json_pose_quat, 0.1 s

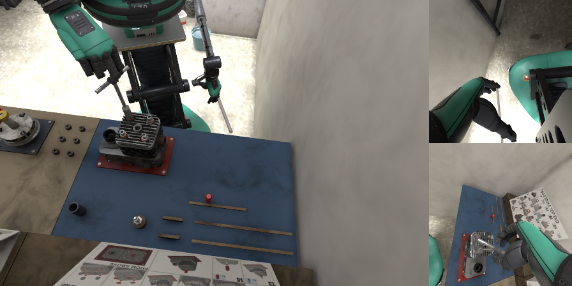R 371 -112 1131, -8 -8 -99, 84 53 -11, 20, tips 15 29 124, 24 64 126, 6 64 126, -10 41 66, -21 39 59. L 73 213 636, -60 -27 -76, -63 -43 65, 96, tips 15 12 123, 21 -106 124, 4 -106 125, -13 -107 122, -28 -104 102. Base. Camera 811 -29 1522, -44 20 -87, 31 95 6
{"right": {"position": [0.371, -0.112, 1.131], "rotation": [0.015, -0.479, -0.876, 0.056], "gripper": 0.020, "thumb": [0.015, 0.029, 0.124], "index": [0.024, 0.064, 0.126], "middle": [0.006, 0.064, 0.126], "ring": [-0.010, 0.041, 0.066], "little": [-0.021, 0.039, 0.059]}, "left": {"position": [0.073, 0.213, 0.636], "rotation": [0.279, 0.821, -0.453, -0.209], "gripper": 0.096, "thumb": [0.015, 0.012, 0.123], "index": [0.021, -0.106, 0.124], "middle": [0.004, -0.106, 0.125], "ring": [-0.013, -0.107, 0.122], "little": [-0.028, -0.104, 0.102]}, "base": [0.000, 0.000, 0.000]}

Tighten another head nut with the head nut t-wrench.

{"right": {"position": [0.364, -0.116, 1.132], "rotation": [0.013, -0.437, -0.898, 0.043], "gripper": 0.009, "thumb": [0.015, 0.034, 0.124], "index": [0.023, 0.057, 0.125], "middle": [0.006, 0.058, 0.125], "little": [-0.021, 0.039, 0.060]}, "left": {"position": [0.073, 0.212, 0.636]}}
